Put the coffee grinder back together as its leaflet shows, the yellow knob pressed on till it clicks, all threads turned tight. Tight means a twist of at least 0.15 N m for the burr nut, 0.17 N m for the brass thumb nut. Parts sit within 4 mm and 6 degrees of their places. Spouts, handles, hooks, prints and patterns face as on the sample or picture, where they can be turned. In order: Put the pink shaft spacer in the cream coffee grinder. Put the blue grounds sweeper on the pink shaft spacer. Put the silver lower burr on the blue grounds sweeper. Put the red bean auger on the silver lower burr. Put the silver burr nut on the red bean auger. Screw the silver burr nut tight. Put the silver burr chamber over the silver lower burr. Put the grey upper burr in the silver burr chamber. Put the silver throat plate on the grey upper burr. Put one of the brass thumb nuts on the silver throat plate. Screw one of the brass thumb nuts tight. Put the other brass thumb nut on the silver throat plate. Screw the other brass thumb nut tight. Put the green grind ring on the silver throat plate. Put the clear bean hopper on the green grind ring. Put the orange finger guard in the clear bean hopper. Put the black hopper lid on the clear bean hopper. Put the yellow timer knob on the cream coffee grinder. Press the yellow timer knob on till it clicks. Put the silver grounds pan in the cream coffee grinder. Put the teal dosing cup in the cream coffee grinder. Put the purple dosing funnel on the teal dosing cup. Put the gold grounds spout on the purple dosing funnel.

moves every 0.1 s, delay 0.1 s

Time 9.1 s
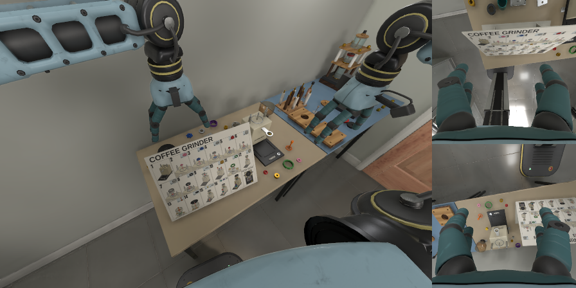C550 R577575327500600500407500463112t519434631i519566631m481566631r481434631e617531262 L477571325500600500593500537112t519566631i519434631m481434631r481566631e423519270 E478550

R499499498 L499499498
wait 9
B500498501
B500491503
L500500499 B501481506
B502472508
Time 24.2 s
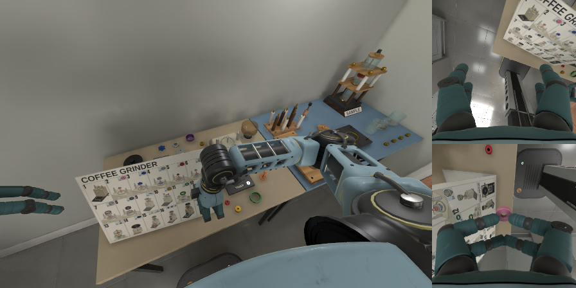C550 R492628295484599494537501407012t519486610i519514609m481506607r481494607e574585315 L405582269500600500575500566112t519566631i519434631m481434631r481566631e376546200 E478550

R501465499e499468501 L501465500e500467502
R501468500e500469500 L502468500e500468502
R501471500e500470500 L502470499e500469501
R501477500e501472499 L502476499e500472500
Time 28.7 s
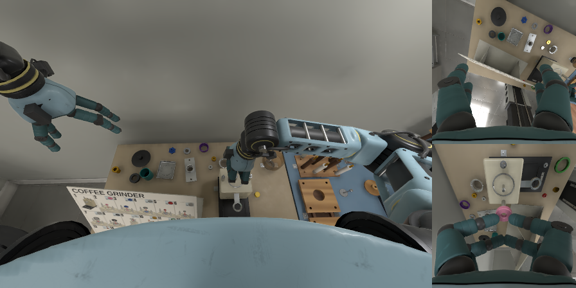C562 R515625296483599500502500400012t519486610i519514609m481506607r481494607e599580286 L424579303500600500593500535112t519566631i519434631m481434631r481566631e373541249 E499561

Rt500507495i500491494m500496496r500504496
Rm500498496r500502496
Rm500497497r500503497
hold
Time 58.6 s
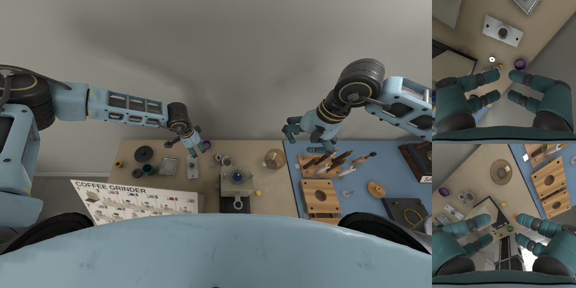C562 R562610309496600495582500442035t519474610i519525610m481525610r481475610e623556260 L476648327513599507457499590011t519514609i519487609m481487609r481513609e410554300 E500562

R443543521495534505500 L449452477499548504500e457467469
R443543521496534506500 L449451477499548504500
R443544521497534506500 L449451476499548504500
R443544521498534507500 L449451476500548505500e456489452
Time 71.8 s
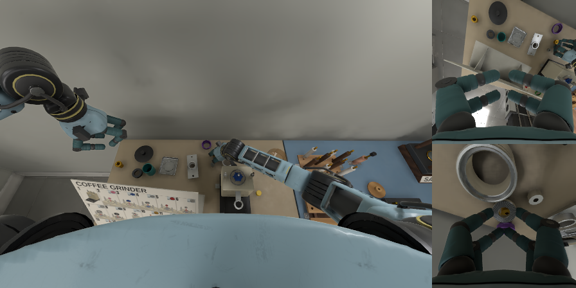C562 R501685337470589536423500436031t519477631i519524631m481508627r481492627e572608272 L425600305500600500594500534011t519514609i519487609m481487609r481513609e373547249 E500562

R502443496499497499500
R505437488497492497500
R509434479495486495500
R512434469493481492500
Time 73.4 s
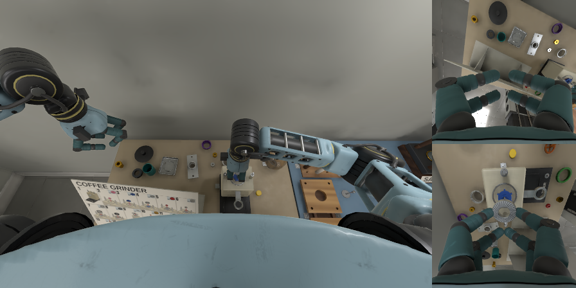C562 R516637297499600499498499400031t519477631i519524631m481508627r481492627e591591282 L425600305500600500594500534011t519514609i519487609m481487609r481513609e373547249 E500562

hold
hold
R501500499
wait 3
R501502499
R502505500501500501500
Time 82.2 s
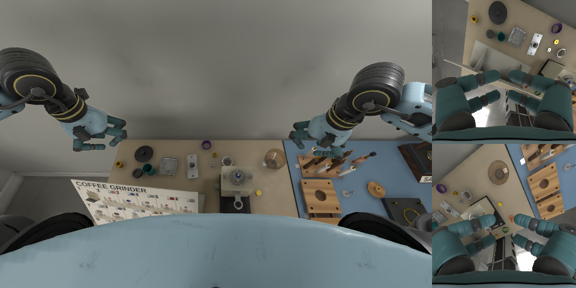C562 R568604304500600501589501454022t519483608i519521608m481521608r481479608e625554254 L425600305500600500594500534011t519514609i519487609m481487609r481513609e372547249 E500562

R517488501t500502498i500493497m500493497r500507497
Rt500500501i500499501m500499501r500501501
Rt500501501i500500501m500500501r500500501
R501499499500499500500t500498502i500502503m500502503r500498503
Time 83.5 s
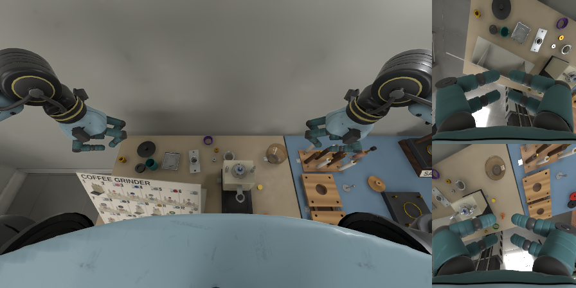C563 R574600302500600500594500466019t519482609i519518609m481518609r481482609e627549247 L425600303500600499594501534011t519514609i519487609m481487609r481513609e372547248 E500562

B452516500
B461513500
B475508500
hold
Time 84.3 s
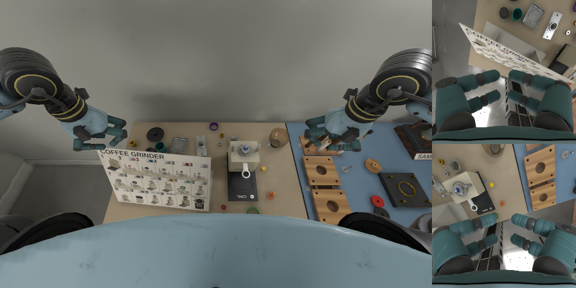C562 R574600304500600500594500466019t519482609i519518609m481518609r481482609e626550247 L425600304500600499594501534011t519514609i519487609m481487609r481513609e372546248 E500562

hold
hold
hold
hold
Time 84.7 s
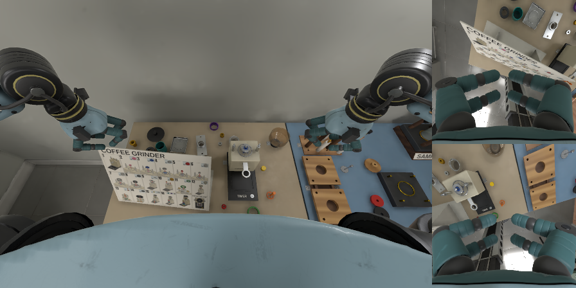C562 R574600304500600501594500466019t519482609i519518609m481518609r481482609e627550249 L425600305500600500594500534011t519514609i519487609m481487609r481513609e373547250 E500562

R497504501500502500500
R491509501500505500500
R481519503500509500500
R471529506500514500500
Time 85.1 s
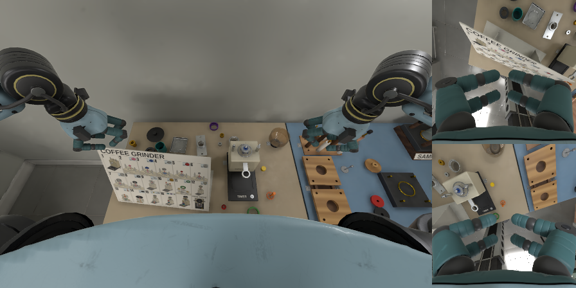C562 R573601305500600500593500463019t519482609i519518609m481518609r481482609e626550249 L425600305500600500594500534011t519514609i519487609m481487609r481513609e372547249 E500562

R461540507500519500500
R453548507500523500500
R449552503501525500500
R446554498501526500500
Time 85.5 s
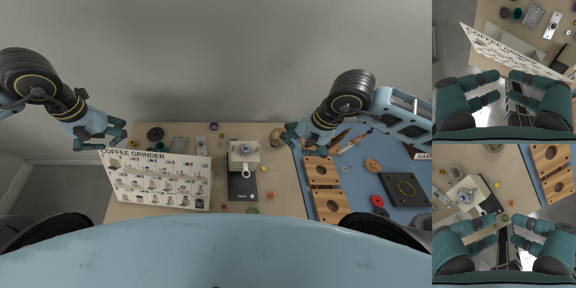C562 R561614307500600499584499446019t519482609i519518609m481518609r481482609e623560260 L425600305500600500594500534011t519514609i519487609m481487609r481513609e372547249 E500562

R446554492501527500500
R446554487501527500500
R446554482501527501500
R447554478501526501500
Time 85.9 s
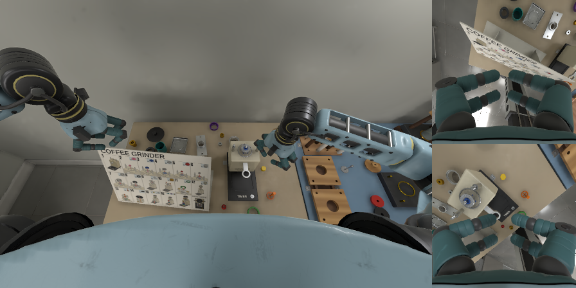C562 R545630306501600499565499424019t519482609i519518609m481518609r481482609e614574270 L425600305500600500594500534011t519514609i519487609m481487609r481513609e373547249 E500562

R449553474501526501500
R450551470501525501500
R451551466501524501500
R453550463501523501500
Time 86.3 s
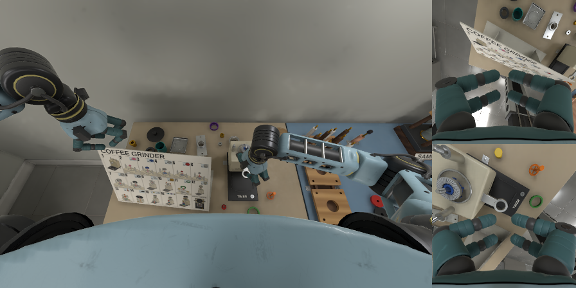C562 R529647298501600500542499409019t519482609i519518609m481518609r481482609e603588274 L425600305500600500594500534011t519514609i519487609m481487609r481513609e373547249 E500562

R456552462500522500500
R460553461500520500500
R463556462500519501500
R467557463501517501500
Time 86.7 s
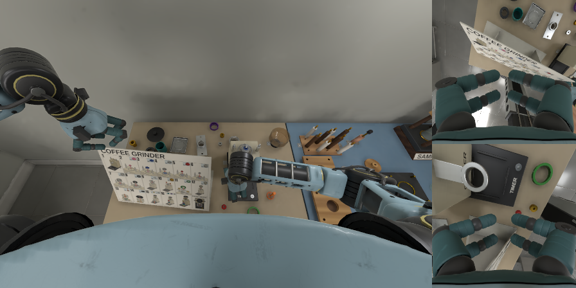C562 R516663287501600499520499402019t519482609i519518609m481518609r481482609e591600271 L425600305500600500594500534011t519514609i519487609m481487609r481513609e373547249 E500562

R471555465501515501500
R476550468501513501500
R481539475501510501500e478513489
R487528481500507501500e484507496
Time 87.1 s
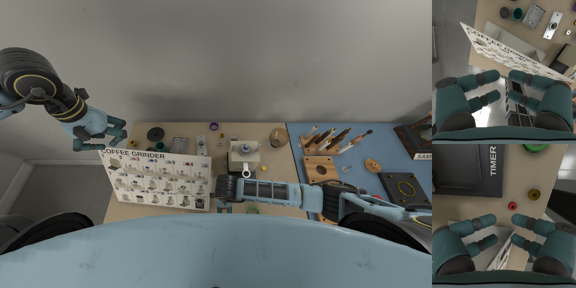C562 R507680277500600500504500400019t519482609i519518609m481518609r481482609e581608265 L425600305500600500594500534011t519514609i519487609m481487609r481513609e373547249 E500562

R493516489
hold
hold
hold
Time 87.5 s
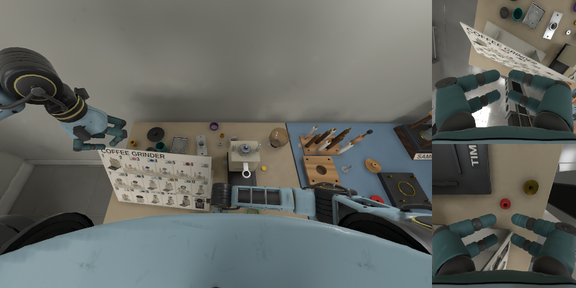C562 R504686273500600500500500400019t519482609i519518609m481518609r481482609e577610264 L425600305500600500594500534011t519514609i519487609m481487609r481513609e373547249 E500562

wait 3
R501503499
R501508499e497499505
R501515498e495498508
R501521498501500500500e493499507
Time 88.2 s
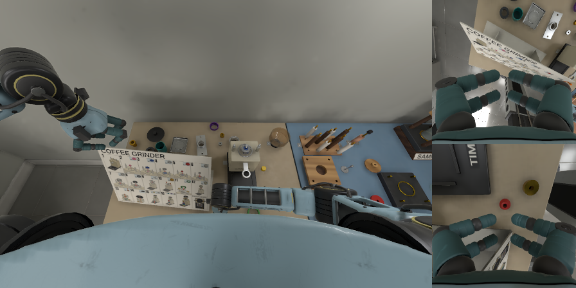C562 R504686273500600500500500400019t519482609i519518609m481518609r481482609e577610264 L425600305500600500594500534011t519514609i519487609m481487609r481513609e373547249 E500562

R502523498
R502523498
R501519498
R501516498
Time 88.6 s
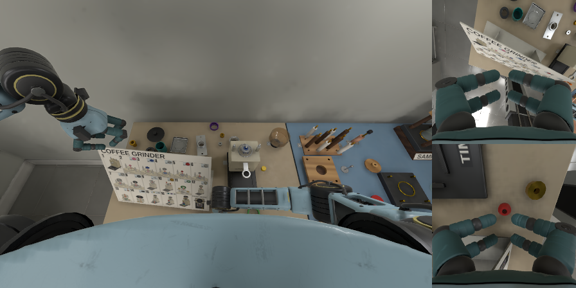C562 R504693273500600500500500400019t519482609i519518609m481518609r481482609e575610265 L425600305500600500594500534011t519514609i519487609m481487609r481513609e373547249 E500562

R501511499
R501507499
R501504500
hold
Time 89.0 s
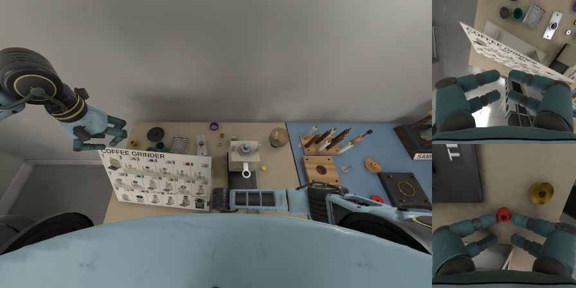C562 R504697273500600500500500400019t519482609i519518609m481518609r481482609e573611265 L425600305500600500594500534011t519514609i519487609m481487609r481513609e373547249 E500562

hold
hold
Rt500505500i500495500m500495500r500505500
hold
Rt500505500i500495500m500495500r500505500
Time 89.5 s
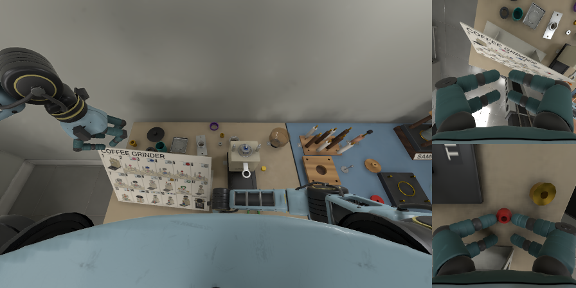C562 R504698273500600500500500400017t519483609i519517609m481517609r481483609e573611265 L425600305500600500594500534011t519514609i519487609m481487609r481513609e373547249 E500562

Rt500499500i500501500m500495500r500505500
Rm500495500r500505500
Rm500495500r500505500
Ri500500499m500495500r500505500
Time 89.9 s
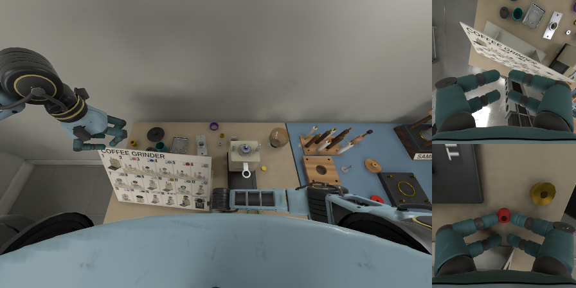C562 R504698273500600500500500400016t519484610i519516610m481511609r481490609e573611265 L425600305500600500594500534011t519514609i519487609m481487609r481513609e373547249 E500562

Rm500495500r500505500
Rt500502499i500497499m500499499r500501499
Rt500504498i500495498m500498497r500502497
Rt500503498
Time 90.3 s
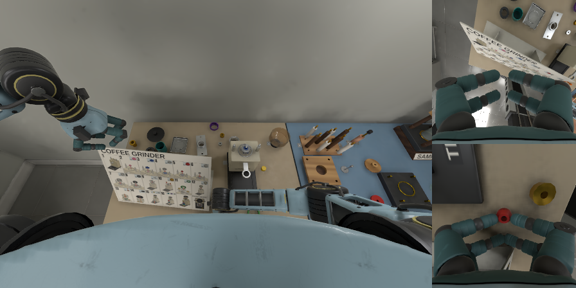C562 R504698273500600500500500400016t519484609i519516609m481507610r481493610e573611265 L425600305500600500594500534011t519514609i519487609m481487609r481513609e373547249 E500562

Rt500503499i500495498m500497498r500503498
Rt500503499
hold
hold
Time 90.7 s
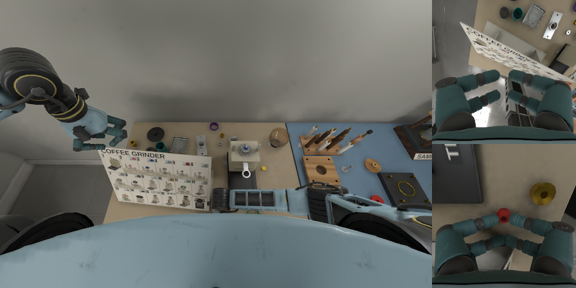C562 R504698273500600500500500400012t519486609i519514609m481506608r481494608e573611265 L425600305500600500594500534011t519514609i519487609m481487609r481513609e373547249 E500562

R501499499
hold
R500498499
R500498499
R500498499
R501497499
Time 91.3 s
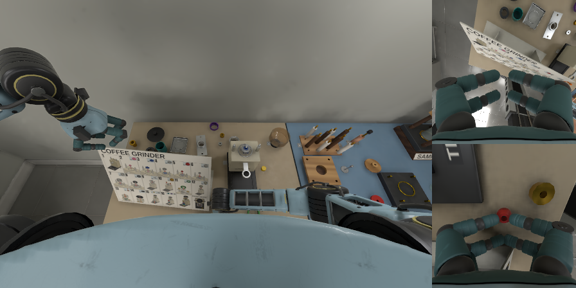C562 R504697273500600500500500400012t519486609i519514609m481506608r481494608e573611265 L425600305500600500594500534011t519514609i519487609m481487609r481513609e373547249 E500562

R501493499
R501486500
R501475500
R501462499
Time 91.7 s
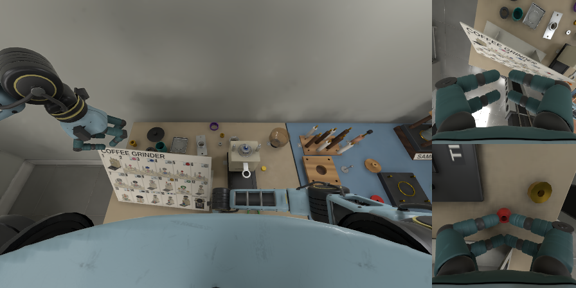C562 R504696273500600500500500400012t519486609i519514609m481506608r481494608e574611265 L425600305500600500594500534011t519514609i519487609m481487609r481513609e373547249 E500562

R501449499
R501438499
R501431499
R502427500500499499500e508489517
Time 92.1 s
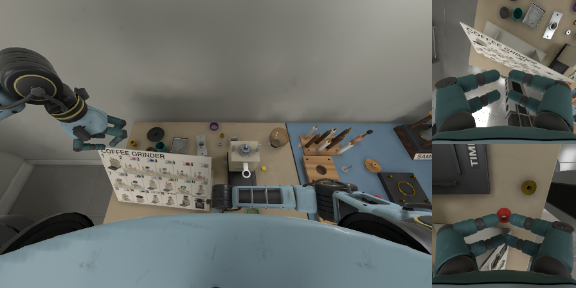C562 R504682273499600501500501400012t519486609i519514609m481506608r481494608e578609267 L425600305500600500594500534011t519514609i519487609m481487609r481513609e373547249 E500562

R503426504500497499500e506482527
R506428509500493499500e506474538
R512436519500486499500e509466543
R518446530499478499500e515462540
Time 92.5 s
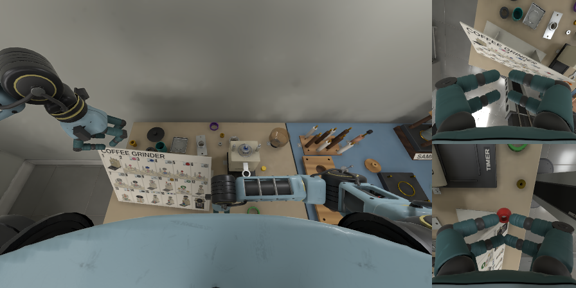C562 R504660274499600501502501400012t519486609i519514609m481506608r481494608e581604273 L425600305500600500594500534011t519514609i519487609m481487609r481513609e373547249 E500562

R524459543499469499500
R529471553499463499500
R532481560500459499500
R534487564500456500500
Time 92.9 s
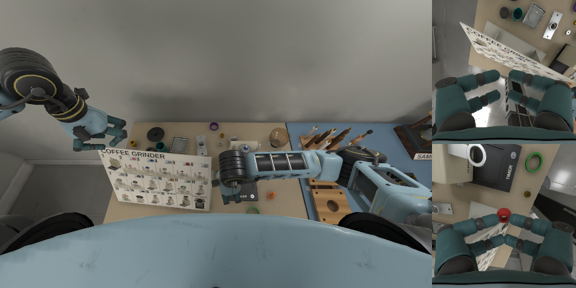C562 R510645285500600500529500404012t519486609i519514609m481506608r481494608e587592284 L425600305500600500594500534011t519514609i519487609m481487609r481513609e373547249 E500562

R535490566500455500500
R535492566500455500500i500495497m500497498r500503498
R533494562501458500500
R529496556501462500500
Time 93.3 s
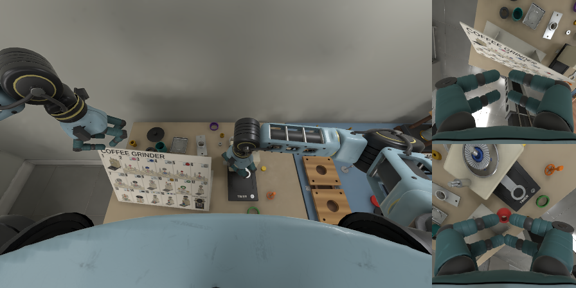C562 R521642305500600499569499428011t519486609i519514609m481506608r481494608e595581288 L425600305500600500594500534011t519514609i519487609m481487609r481513609e373547249 E500562

R523497543501470500500
R517498530501478500500t500503498i500494496m500495497r500504497
R510499517t500504498r500505497
Ri500493496
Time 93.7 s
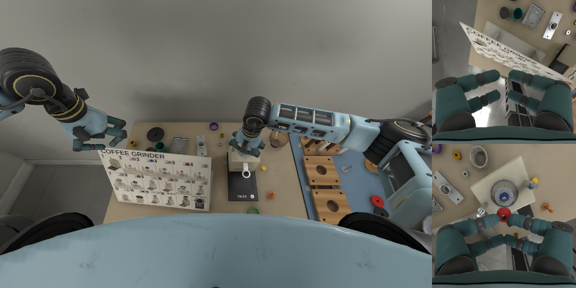C562 R528641321500600500590500456011t519486609i519514609m481506608r481494608e597575289 L425600304500600500594500534011t519514609i519487609m481487609r481513609e373547249 E500562

hold
hold
Rm500495496r500505496
hold
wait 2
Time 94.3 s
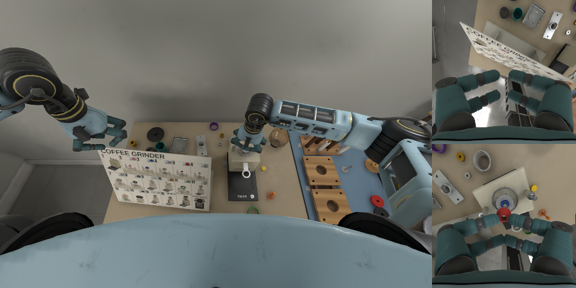C562 R529641323500600500592500461011t519486609i519513609m481506608r481494608e597575289 L425600304500600500594500534011t519514609i519487609m481487609r481513609e373547249 E500562

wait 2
R501501498
R501504498500499501500
R502510497499499501500
R502514497499499502500
R502516497
R501515497
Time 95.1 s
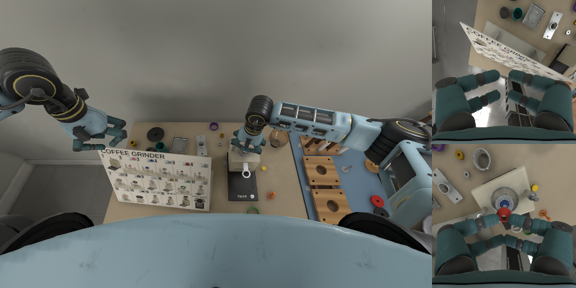C562 R530644322499600500592501462011t519486609i519513609m481506608r481494608e598576289 L425600304500600500594500534011t519514609i519487609m481487609r481513609e373547249 E500562

R501512498
R501510499
R501507499
hold
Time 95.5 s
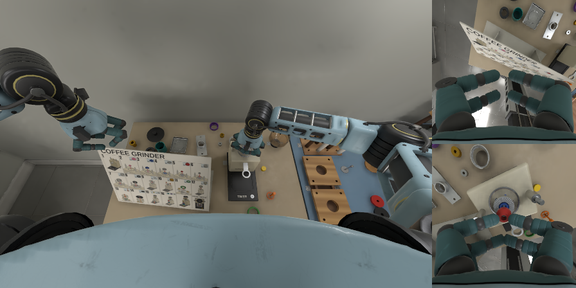C562 R530648322498600499592501462011t519486609i519513609m481506608r481494608e597577288 L425600304500600500594500534011t519514609i519487609m481487609r481513609e373547249 E500562

R500502499
hold
hold
hold
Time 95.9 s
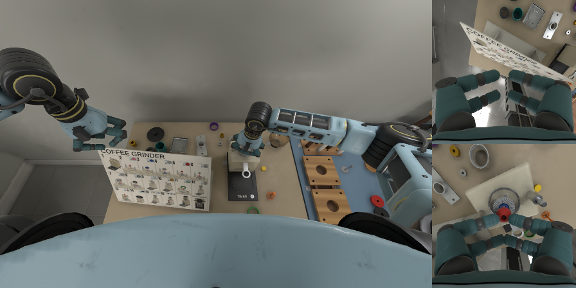C562 R530649322498600499593501462011t519486609i519513609m481506608r481494608e597578288 L425600304500600500594500534011t519514609i519487609m481487609r481513609e373547249 E500562

R501502499
R501504499
R501508499
R501510499
R501511499
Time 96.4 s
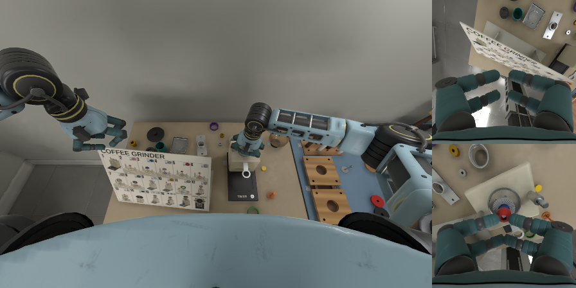C562 R530650322498600499593501462011t519486609i519513609m481506608r481494608e597578288 L425600304500600500594500534011t519514609i519487609m481487609r481513609e373547249 E500562

R500509499
R500507499
R500505499
hold
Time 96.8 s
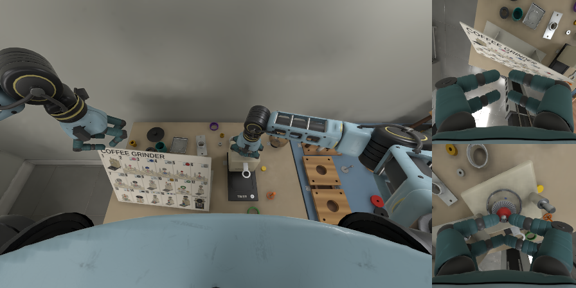C562 R530653322498600499593501462011t519486609i519513609m481506608r481494608e596579288 L425600304500600500594500534011t519514609i519487609m481487609r481513609e373547249 E500562

hold
hold
hold
hold
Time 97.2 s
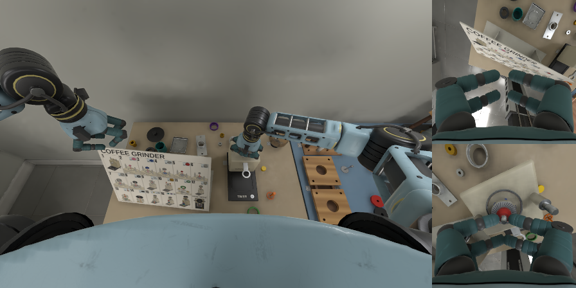C562 R530654322498600499592501462011t519486609i519514609m481506608r481494608e596580288 L425600304500600500594500534011t519514609i519487609m481487609r481513609e373547249 E500562

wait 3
Rt500502499i500496498m500497499r500503499
Rt500501500i500501500m500500499r500500499
Rt500498500i500502500m500502500r500498500
Rt500495500i500505500m500504500r500496500
Rt500495500m500504500r500496500
